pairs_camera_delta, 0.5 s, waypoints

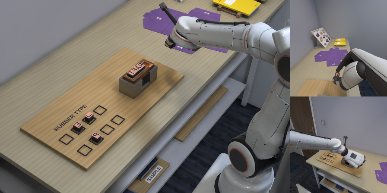R 101 -201 1613, -44 26 86, 73 -46 51, 8, tips 21 45 176, 23 86 178, 9 64 89, -15 61 80, -31 59 73. Base. Camera 1106, 4 -74 -67

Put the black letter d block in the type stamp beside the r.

position x=-28 y=-15 z=-26 rotation rx=+0.8 ry=-18.6 rz=-16.7 grip=-8 thumb thumb_x=+3 thumb_y=+18 thumb_z=-5 index index_x=+2 index_y=-17 index_z=-6 middle middle_x=+0 middle_y=-1 middle_z=+0 ring ring_x=+0 ring_y=+1 ring_z=+0 little little_x=+1 little_y=+0 little_z=+0 | base forward=+0 left=+0 turn_left=+0.0
